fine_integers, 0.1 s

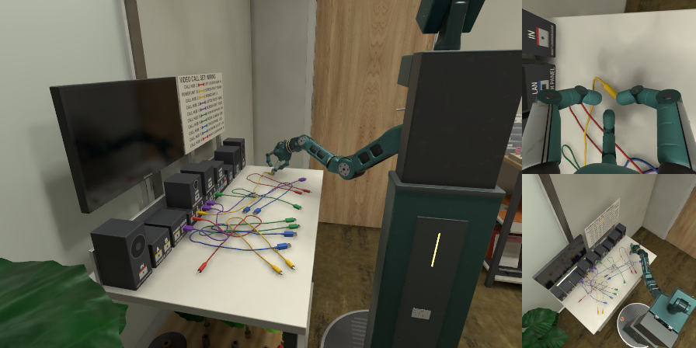R 490 553 35, 20 48 -86, -33 -79 -51, 25, tips 0 -21 137, 18 10 137, -18 10 137. Base. Camera -894 286 535, 91 22 -35, 23 -97 -1
48952,55307,3498,-25564,5149,-1411,2479,0,-2064,13688,1799,1038,13671,-1791,1034,13670,0,0,0

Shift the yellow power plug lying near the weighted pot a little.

49157,56009,2884,-25563,5146,-1412,2489,0,-2069,13680,1789,1075,13664,-1704,1022,13593,-17,0,0
